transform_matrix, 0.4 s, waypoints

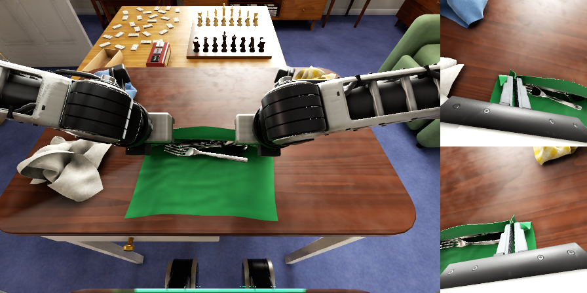R 383 -81 857, 51 1 -86, 1 -100 0, 6. L 386 139 857, 51 0 -86, 0 -100 0, 6. Base. Head 0 54. Camera 113 0 1202, 58 0 -81, 0 -100 0
right matrix: 0.858 0.005 0.514 0.383 0.003 -1.000 0.006 -0.081 0.514 -0.003 -0.858 0.857; gripper: 0.006
left matrix: 0.859 0.002 0.513 0.386 0.003 -1.000 0.000 0.139 0.513 0.002 -0.859 0.857; gripper: 0.006
base: 0.000 0.000 0.000
head: 0.000 0.950

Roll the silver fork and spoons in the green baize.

right matrix: 0.849 0.004 0.528 0.381 0.003 -1.000 0.004 -0.082 0.528 -0.002 -0.849 0.856; gripper: 0.004
left matrix: 0.850 0.002 0.527 0.383 0.002 -1.000 0.001 0.139 0.527 0.000 -0.850 0.856; gripper: 0.005
head: 0.002 0.952
